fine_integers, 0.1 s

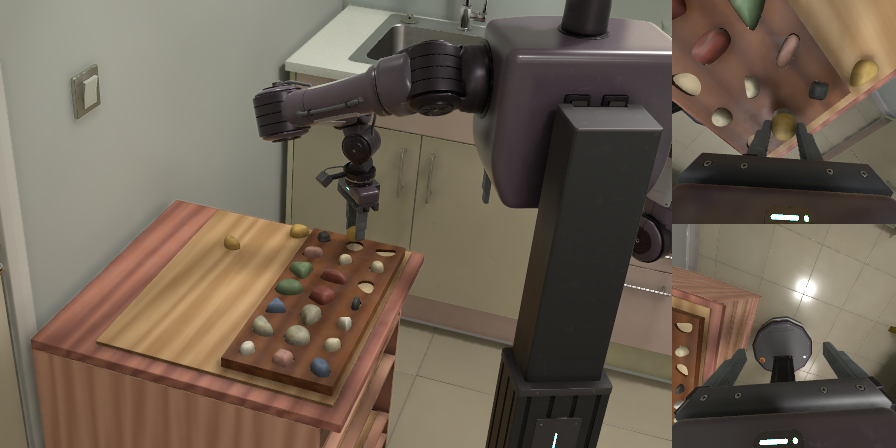R 373 -44 983, 0 0 -100, 0 -100 0, 110. L 421 283 874, 0 0 -100, 95 32 0, 35. Base. Camera -1308 551 1915, 85 -11 -51, -10 -99 5
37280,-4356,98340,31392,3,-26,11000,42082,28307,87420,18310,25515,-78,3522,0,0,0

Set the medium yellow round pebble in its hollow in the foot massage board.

37291,-4372,98329,31399,0,-41,11000,42041,28244,86827,18293,25527,-77,3077,22,8,0
